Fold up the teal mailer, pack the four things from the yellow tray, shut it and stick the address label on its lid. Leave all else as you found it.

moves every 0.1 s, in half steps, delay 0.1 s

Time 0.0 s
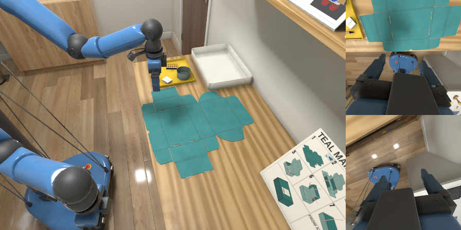C549 R447667297500600500503500400094e378634331 L481651429500600500503500400094e406616443

hold
B501499501
B505497503
R500500500 B509494507
B514492510
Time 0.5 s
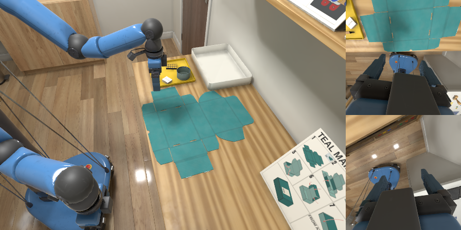C549 R448667298501600500503500400094e380634331 L482651430500600500503500400094e407616443

B518489513
B522487516
B525485518
B527484520
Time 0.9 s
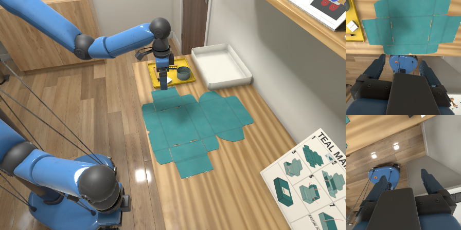C549 R462667298500600500508500400094e390634328 L490652432500600500508500400094e413616442

B529482522
B531481523
B533481523
B533481524
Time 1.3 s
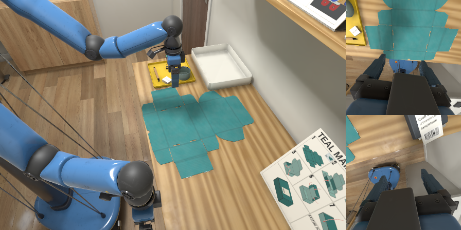C549 R479667300501600500514500401094e408634326 L499651435500600500514500401094e423616440

B532481524
B531481523
B529482521
B527484520
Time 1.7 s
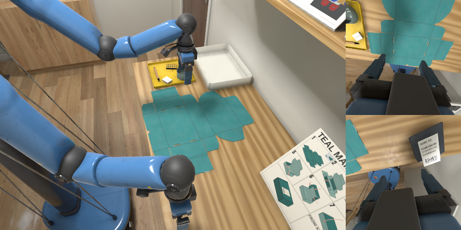C549 R504668304500600500522500402094e428634324 L513652440500600500522500402094e434616439

B524486517
B521488515
B517490512
B512492510
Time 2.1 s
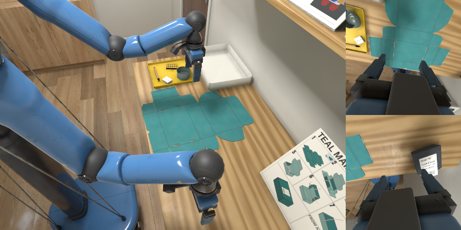C549 R519668308500600500527500404094e443634324 L521652444500600500527500404094e443616439

B508495506
hold
hold
hold
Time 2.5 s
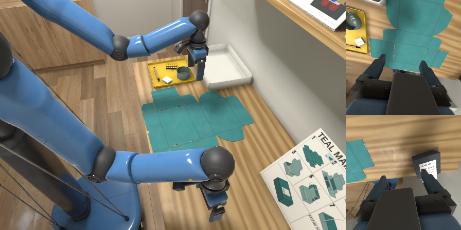C549 R523668309500600500528500404094e448634324 L523652445500600500528500404094e446616440

hold
hold
hold
R485510534500484500500 L501514496498514496500
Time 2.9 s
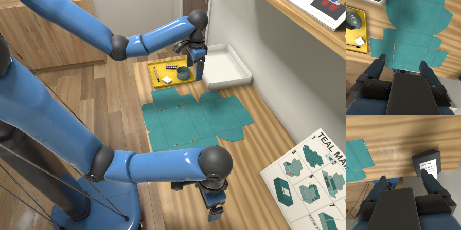C549 R522667309500600500528500404094e448634324 L523652445500600500528500404094e446616440

R467518570498468499500 L496528492494528491500
R459520584498462499500 L490534493494532488500
R459518584500464497500 L492532494494532488500
R461520581501464498500 L494532491494534488500
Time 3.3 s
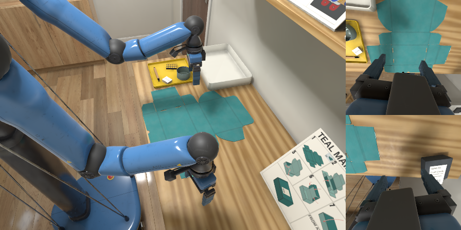C549 R516671323501600499549499413094e441637328 L522658444506600496508495400094e442620440

R463524579500462500500 L495534489494534488500
R463524579500462500500 L498534489494532488500
R463522579500464500500 L497534490494532491500
R463522579501464498500 L494532491494532491500
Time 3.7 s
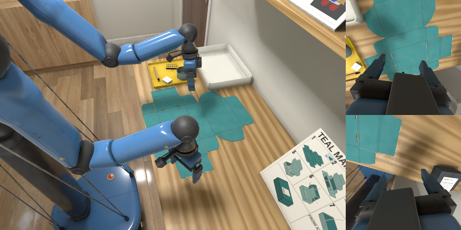C549 R507676341502600499572498430094e431640333 L521665442513598489482491402094e436624440

R463522582501464498500 L493532490494532488500
R461520581500464500500 L493532490494532488500
R461520581500462500500 L494532491494532488500
R461522581501462498500 L495532489494532488500
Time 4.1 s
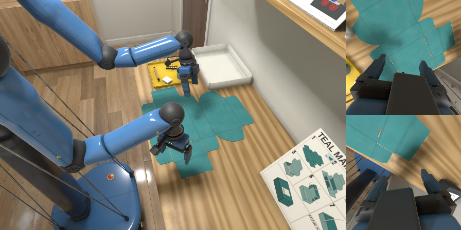C549 R499681359503600499588497453094e424641335 L520672439517597480457489410094e432627441

R464522580501464498500 L494532488493532490500
R463522579500464500500 L493532490493532490500
R463522579500464500500 L493532490495532489500
R461522581501462498500 L493532490495532489500
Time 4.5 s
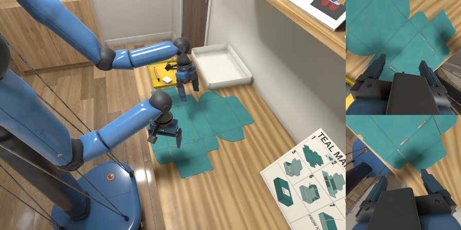C549 R490686377504600500598496480094e421641336 L519680437519594471435490424094e429629442

R463520582501462498500 L493532490494534488500
R463522582500464500500 L493532490494534488500
R463522582500464500500 L494532491494532488500
R463520582501464498500 L494532491493532490500
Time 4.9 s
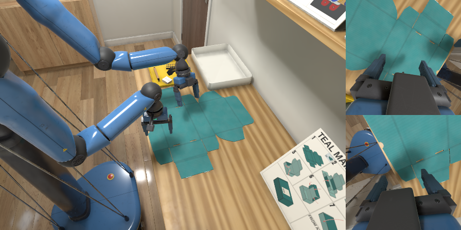C549 R481691395505600500599495509094e421641339 L517687434518591462417493444094e428630443

R465518576501466498500 L493530490494532491500
R480512548502478501500 L490530490495532489500
R494504515 L491530491494530488500
L495518494495518494500
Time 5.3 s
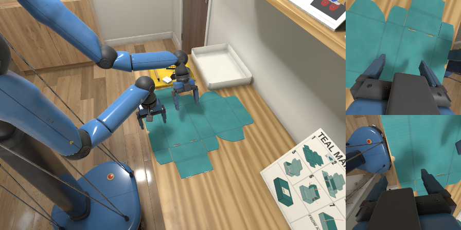C549 R475695408505600501596494529094e423640344 L515695432515587454406499466094e429628444

hold
hold
hold
L500500500
R500510500e500510500 L500510500e498510499
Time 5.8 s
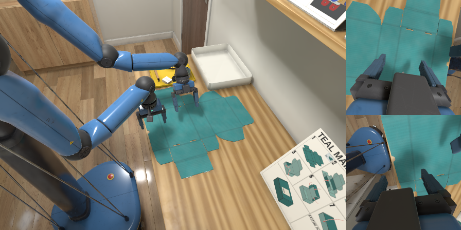C549 R475695407505600502596495529094e423640344 L515696432514586452404500471094e430628445

R500526500e500528500 L500526500e498528499
R500540500e500540500 L500542500e498540499
R500546500e500542500 L500546500e500542500
R500544500e500540500 L500544500e500540500
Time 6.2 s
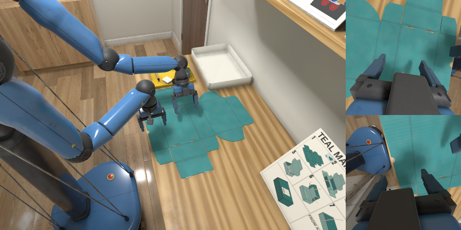C549 R475700407505600502596494529094e423646344 L515702432514586452404500471094e430633445

R500536500e500540500 L500536500e498542499
R500520500e500528500 L500518500e497530498
hold
R500498500
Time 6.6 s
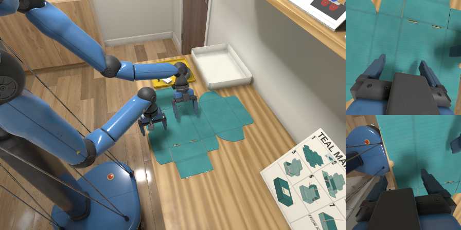C549 R476708407505600502596495529094e423654344 L515709432514586452404500471094e430641444

hold
hold
R504516501500500497500 L500518500503500500500
R509532504 L499534502
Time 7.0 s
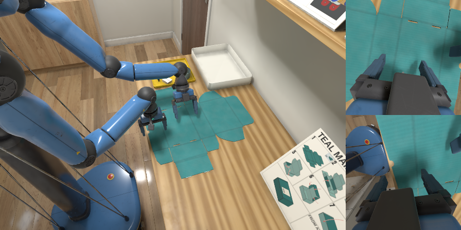C549 R476708407505600502596495529094e423654344 L515709432514586452404500471094e430641445

R512534504 L499530502
R510528503 L500520500
R504522501 L500516500
R503516500 L500520500
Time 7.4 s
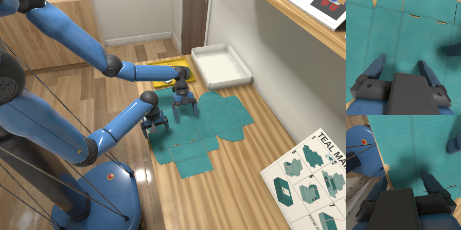C549 R478715408506600502596494529094e424653345 L515715432514587453404500471094e432640445

R503510500 L500522500
L500526500
hold
hold
R508504503 L498530499
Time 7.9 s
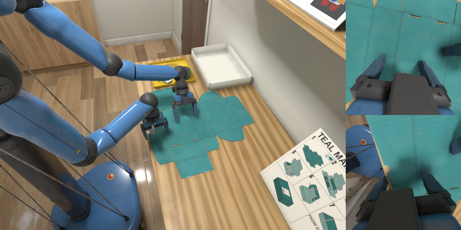C549 R477716408507600502596493529094e424653346 L515715432514587452404500471094e433639445

R510504503 L498532499
R518504506 L496532499
R524502508 L494532498
R523502506
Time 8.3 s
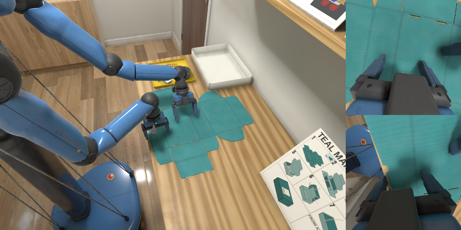C549 R479716408506600502596494529094e425653346 L515715432515587452404500471094e434639445

R518500506
R518490506
R518480506
R520472507
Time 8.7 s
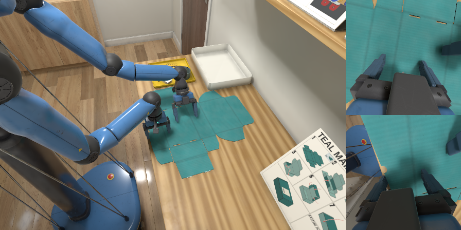C549 R480715409505600501596495529094e426653347 L515715432515587452404500471094e433639445

R523468509
R526464509507500497500
R527464510511500498500
R523476509508502499500
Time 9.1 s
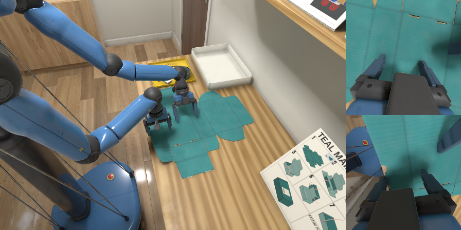C549 R481708409504600504596495529094e427653347 L515715432515587452404500471094e433639445

hold
hold
hold
R490510497499500487500
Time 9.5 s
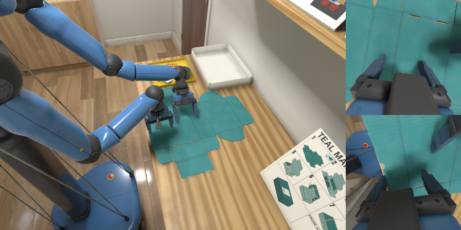C549 R483706410505600506596494528094e428652348 L515715432515587452404500471094e433639445

R471520492496500478500
R471534492498500479500
R484542495501500486500
R502532501500500493500
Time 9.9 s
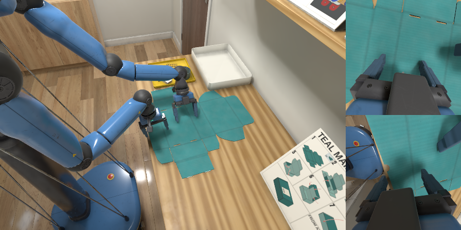C549 R478711408519598505594481528094e421654342 L515715432515587452404500471094e433639445

R515514506501500498500
R520502507501500498500
R516500505501500496500
R512490504503500490500
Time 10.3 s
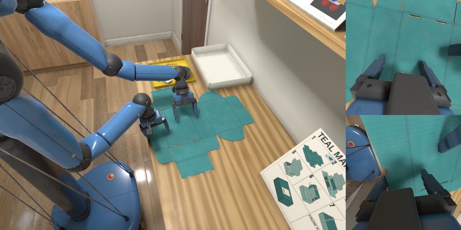C549 R480713409522597506593477528094e420654341 L515715432515587452404500471094e433639445

R512478504506500485500
R518466506510500490500
R527456507513500499500
R539456511519500511500
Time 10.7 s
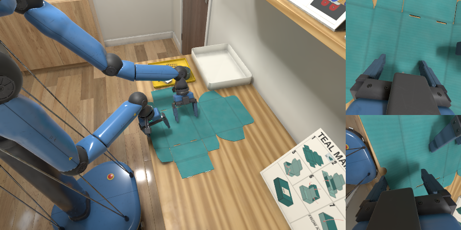C549 R481707409528595511591469527094e418655339 L515715432515587452404500471094e433639445

R548460515525498520500
R558466519525498523500 L494530498
R562474520522498524500 L497526498
R562486517513496519500
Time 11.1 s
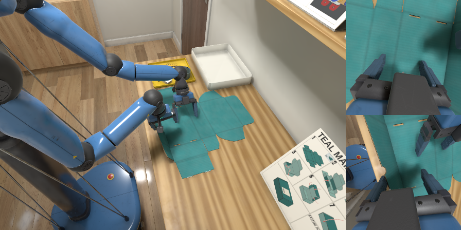C549 R490699412513595528595481524094e423654342 L515715432515587452404500471094e433639445

R559496513503496517500
R556506511
R556512511
R552520510
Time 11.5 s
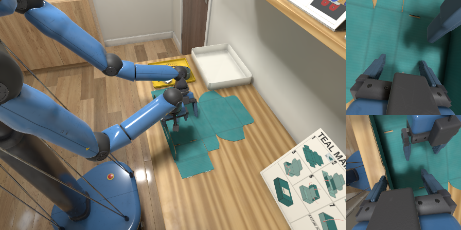C549 R501699415502595531596490525094e436650349 L515715432515587452404500471094e433639445

R548526512
R542534510
R534536507
R521526505 L498526499
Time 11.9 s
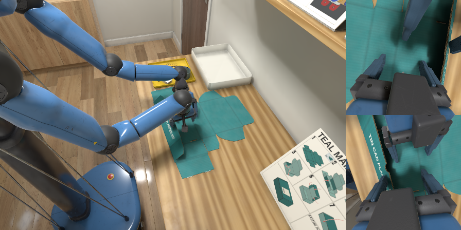C549 R509704417502595531596490525094e443647353 L515715432515587452404500471094e433639445

R513516502
R512514501500498497500
hold
hold
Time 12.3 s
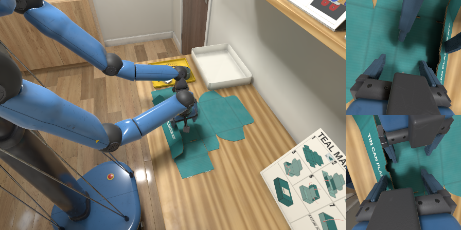C549 R510705418500595530596491526094e445646354 L515715432515587452404500471094e434639445

R510510500501500496500
hold
hold
hold
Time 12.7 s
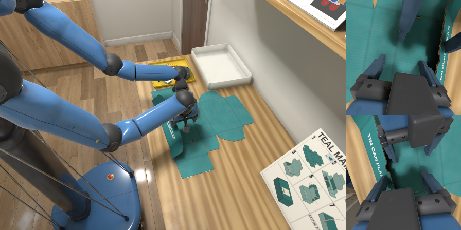C549 R510705418501595531596491525094e445646354 L515715432515587452404500471094e434639445

hold
hold
R497494498
R485480494
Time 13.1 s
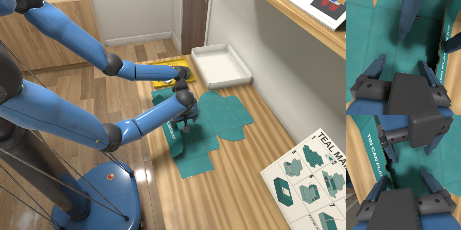C549 R510705418501595531596491525094e445646354 L515715432515587452404500471094e433639445

R474476491
R467476491
R461484489500498500500
R459492488
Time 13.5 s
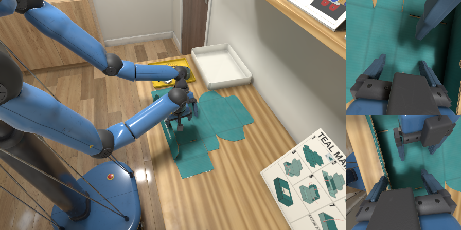C549 R503699415502595531596489525094e439649351 L515715432515587452404500471094e433639445

R457502488496498502500
R459512485490498503500
R475522467480498500500
R493530445471500496500
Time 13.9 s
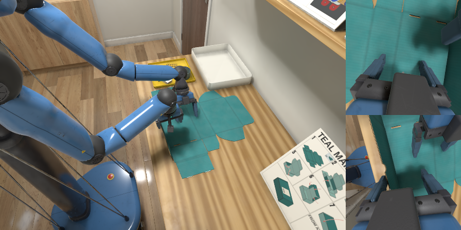C549 R493700411502597526596491527094e432652346 L515715432515587452404500471094e433639445

R501532437467500494500
R506530433469500492500
R515530425479500495500
R520534414
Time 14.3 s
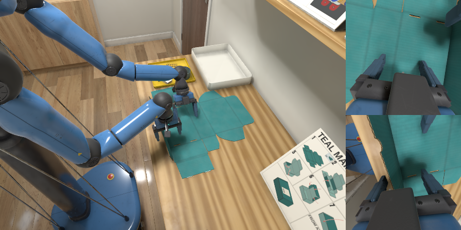C549 R493705398507600505595492529094e428653344 L515715432515587452404500471094e433639445

R526534410
R533530417
R554518455
R573508498
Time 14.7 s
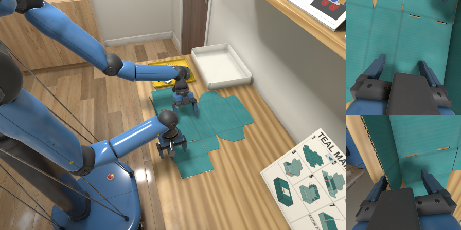C549 R499712378507600502595493529094e425654338 L515715432515587452404500471094e433639445

R572502517 L498526499500502500500
R559502518500500500500
R548502520508500503500
R546502526515500503500
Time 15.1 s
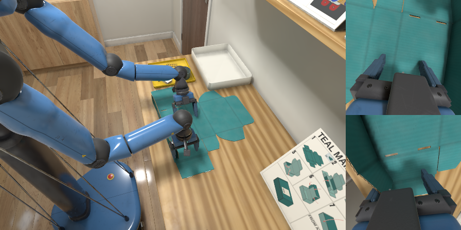C549 R512712381507600503595493529094e436651343 L515715432515586452404500471094e433639445

R541502535518500506500
R536502543518500506500
R525502550519500504500
R513502554518500506500
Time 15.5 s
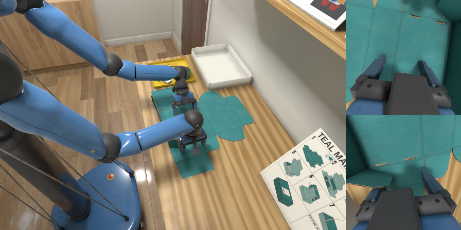C549 R519712387503599515596493528094e445648346 L515715432515587452404500471094e433639445

R502504556518500506500
R492504556518500506500
R479504549
R471504543
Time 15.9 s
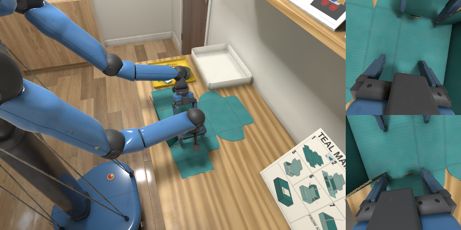C549 R518712400499596529596493528094e448646348 L515715432515586452404500471094e433639445

R465504534
R465504524502502501500
R464504516
R469504509
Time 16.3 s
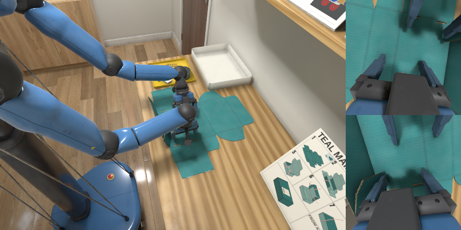C549 R509712406499596530596493527094e443648349 L515715432515586452404500471094e433639445

R482504504
hold
hold
hold
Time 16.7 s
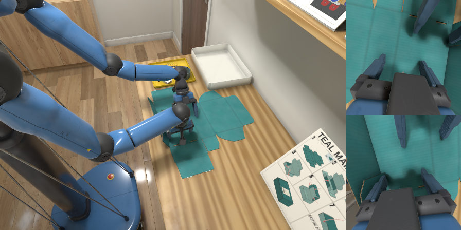C549 R505712407499595530596493527094e439650348 L515715432515586452404500471094e433639445

hold
R506504502
R508506503
R509508504
hold
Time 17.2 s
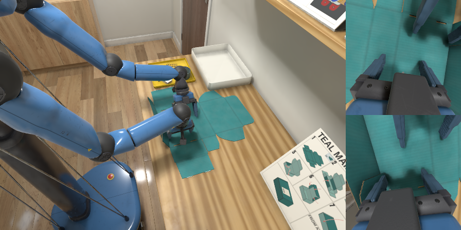C549 R506712407499595530596493527094e439649348 L515715432515586452404500471094e433639445

hold
hold
R521504495497510500500
R538506485495522504500
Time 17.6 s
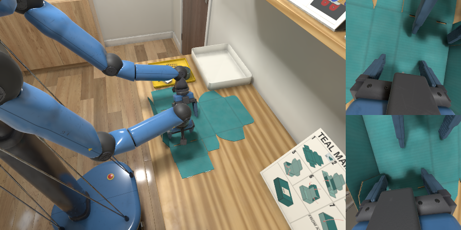C549 R506713407499595530596493527094e440649348 L515715432515586452404500471094e433639445

R548506475495532506500
R550506465495536506500
R546504454494536505500
R540504445495534504460
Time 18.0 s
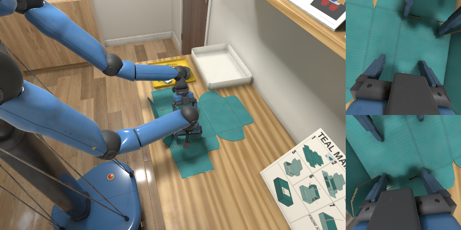C549 R516713400502597526600497502094e445648348 L515715432515586452404500471094e433639445

R530506438495534504460
R521504436495536504460
R523498458496536502500
R530492479497534500460
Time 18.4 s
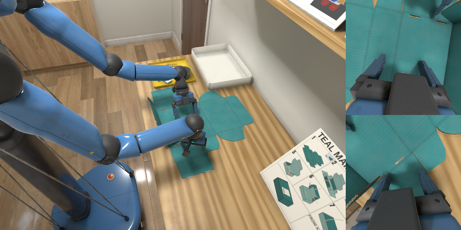C549 R521713387506597522597499475073e445648345 L515715432515586452404500471094e433639445

R534490487498532499460
R533492489498532499460
R531494491498534499460
R531496491498534499460
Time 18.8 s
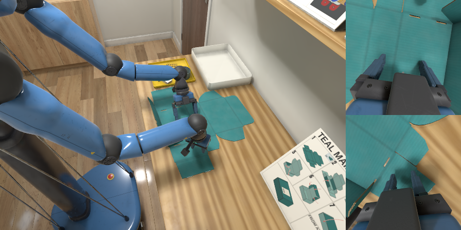C549 R527711384512597519589498454042e446648344 L515715432515586452404500471094e433639445

R532498493498532499473
R534500495501532498500
R534502497503534500500
R534506497503534500500
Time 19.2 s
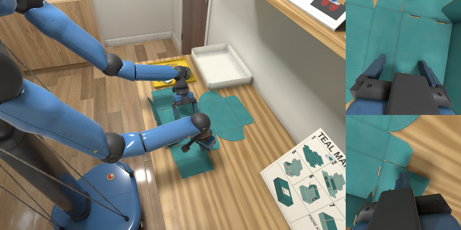C549 R534709382518597515572497430000e449646345 L515715432515586452404500471094e433639445

R534508500502532497500
R534508500502532497500
R533510499503534500500
R534510500503534500500
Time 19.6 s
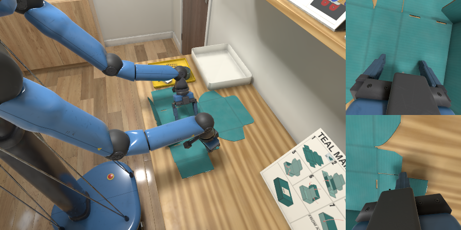C549 R540710382523597512552498414000e453644346 L515715432515586452404500471094e433639445

R534510500502532497500
R532512501502530497500
R520518500503520500500
R509524501
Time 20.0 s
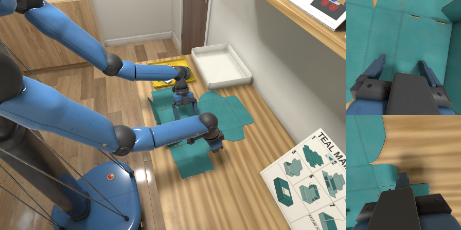C549 R546712381527596508530500405000e457641348 L515715432515586452404500471094e433639445

R504522501
R506518502
R504514501
hold
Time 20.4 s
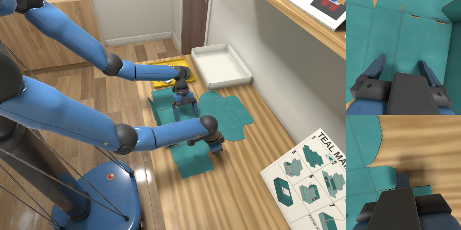C549 R547716381527596508529500404000e459640349 L515715432515586452404500471094e433639445

R503506502
hold
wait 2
R504504505
R501504508
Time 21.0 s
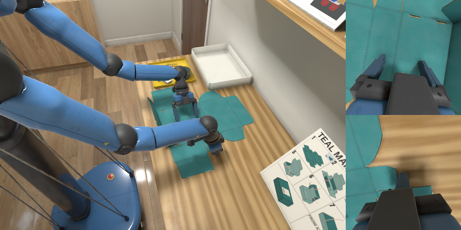C549 R546716381527596508529500404000e459640349 L515715432515586452404500471094e433639445

R499504514
R499504519
R501502516
R503500510
